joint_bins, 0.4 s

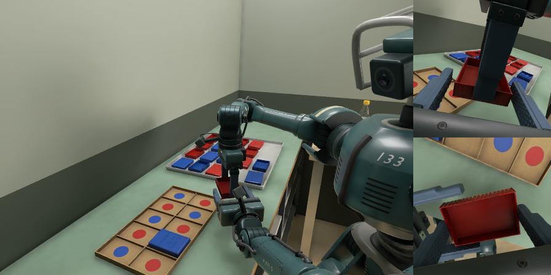R joints 97 53 -82 119 -79 100 68, 382 -198 156, 0 0 -100, -1 -100 0, 93. L joints 87 19 -113 103 74 23 6, 383 -173 142, 0 -100 0, -100 0 0, 80. Torso joints 368. Base. Camera 566 461 549, -16 -93 -34, -98 17 0

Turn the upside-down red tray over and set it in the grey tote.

134 126 132 125 135 134 128 190 136 135 119 135 128 136 130 184 127 128 128 128
